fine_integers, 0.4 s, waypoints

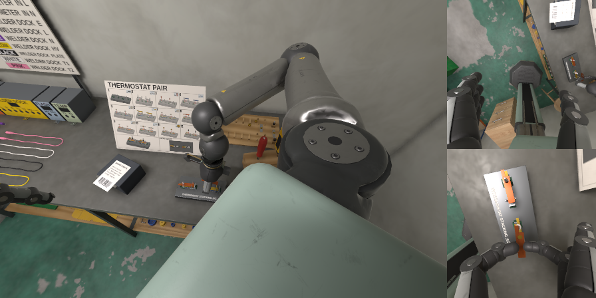R 326 -276 85, 12 -1 -99, 38 -92 5, 5, tips 0 -13 129, 23 94 136, 0 10 131, -23 87 141. L 398 103 402, 0 0 -100, 0 -100 0, 126, tips 0 76 145, 23 -74 147, 0 -74 147, -23 -74 147. Base. Head -52 52. Camera 100 -60 675, 38 -48 -79, -79 -62 0
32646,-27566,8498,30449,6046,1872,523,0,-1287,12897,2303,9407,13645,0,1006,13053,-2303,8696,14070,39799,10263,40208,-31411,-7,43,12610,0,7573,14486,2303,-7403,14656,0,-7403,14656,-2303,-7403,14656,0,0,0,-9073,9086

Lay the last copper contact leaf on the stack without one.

32326,-27537,7942,30190,7173,1899,0,0,-1005,12732,2303,9393,13673,0,525,12805,-2303,8689,14077,39781,10201,40216,-31415,-7,28,12610,0,7573,14486,2303,-7403,14656,0,-7403,14656,-2303,-7403,14656,16,15,2,-9067,9086
